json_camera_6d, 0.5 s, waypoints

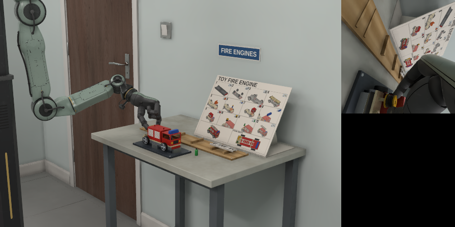R -79 53 2153, 17 81 -57, 98 -9 17, 10, tips 20 34 148, 22 74 150, 8 54 76, -14 51 67. Base. Camera 648, 0 -97 -24
{"arm": {"position": [-0.079, 0.053, 2.153], "rotation": [-0.087, 0.587, 0.805, 0.982, -0.085, 0.168], "gripper": 0.010, "thumb": [0.020, 0.034, 0.148], "index": [0.022, 0.074, 0.150], "middle": [0.008, 0.054, 0.076], "ring": [-0.014, 0.051, 0.067]}, "base": [0.000, 0.000, 0.000]}

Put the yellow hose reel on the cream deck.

{"arm": {"position": [-0.079, 0.062, 2.155], "rotation": [-0.088, 0.587, 0.805, 0.982, -0.085, 0.169], "gripper": 0.000, "thumb": [0.021, 0.044, 0.145], "index": [0.023, 0.064, 0.147], "middle": [0.008, 0.054, 0.076], "ring": [-0.014, 0.051, 0.067]}, "base": [0.000, 0.000, 0.000]}
